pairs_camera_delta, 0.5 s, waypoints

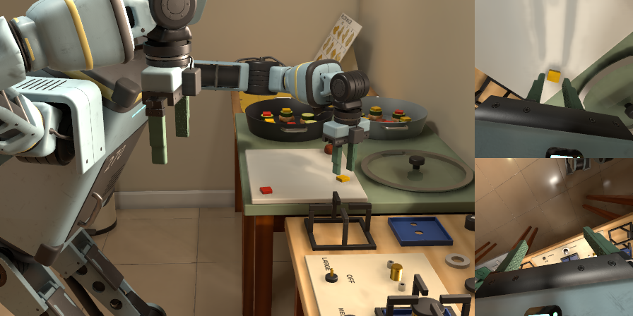R -100 -25 938, 0 93 36, 19 -36 91, 110. L 264 23 1533, -1 93 36, 84 -19 51, 35. Base. Camera 629, 0 -93 -36

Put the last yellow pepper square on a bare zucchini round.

R: position x=+0 y=+0 z=+0 | L: position x=+0 y=+20 z=+7 rotation rx=+0.4 ry=+4.9 rz=+1.6 grip=-3
